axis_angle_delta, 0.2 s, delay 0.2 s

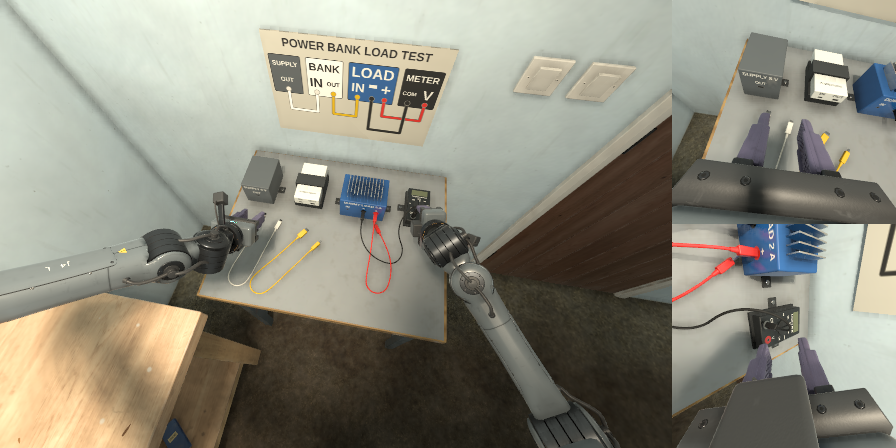R 604 -233 133, 72 -6 -69, 69 3 72, 36. L 595 221 149, 75 -14 -65, -19 -98 0, 36. Base. Head 0 62. Camera 224 0 808, 47 0 -88, 0 -100 0

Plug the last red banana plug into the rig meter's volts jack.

right position: -0.4 2.5 0.4; rotation: -0.81 -0.02 0.58 30.4
left position: 0.0 0.0 0.0
base: 0.0 0.0 0.0
